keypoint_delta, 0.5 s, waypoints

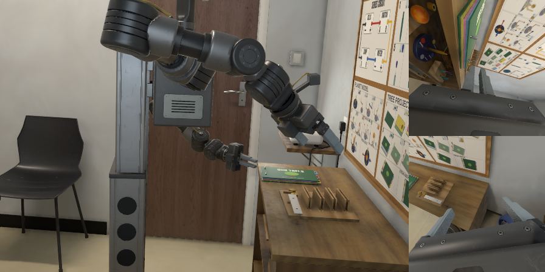R 278 229 1054, 68 66 31, 47 -6 -88, 110. L 225 494 1832, 76 7 -64, 9 -100 -1, 12. Base. Camera 544, 1 21 98, 100 -5 0

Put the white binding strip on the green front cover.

R500500500 L540446443445510449460531472 B500500500
